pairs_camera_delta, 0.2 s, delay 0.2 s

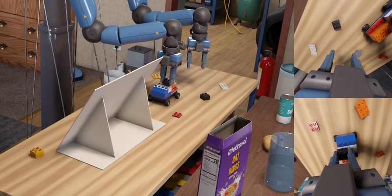R 85 -74 2031, -8 92 39, -88 -25 41, 31. L 217 -145 2157, -7 92 39, -100 -5 -6, 54. Base. Camera 1687, 7 -92 -39

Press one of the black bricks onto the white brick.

R: position x=-1 y=+7 z=+2 grip=-31 | base forward=+0 left=+0 turn_left=+0.0
